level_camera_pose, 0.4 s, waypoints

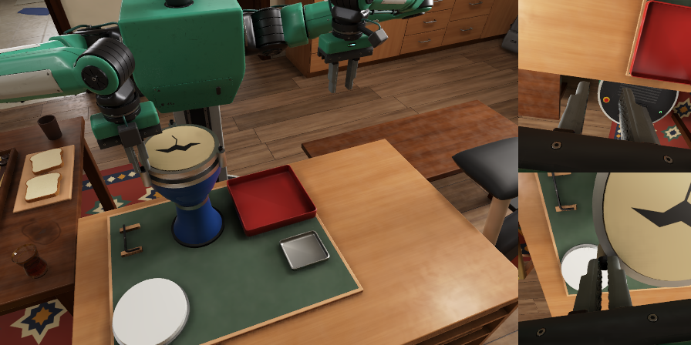R -253 456 529, 0 100 -1, 92 0 40, 8. L 176 419 751, 0 100 1, -96 1 -30, 32. Base. Camera 753, -3 68 74, 100 4 0
R437614382500600499592500540008 L544605438500600501404501470032 B500500500

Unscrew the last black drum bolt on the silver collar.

R437614382501600500558500582018
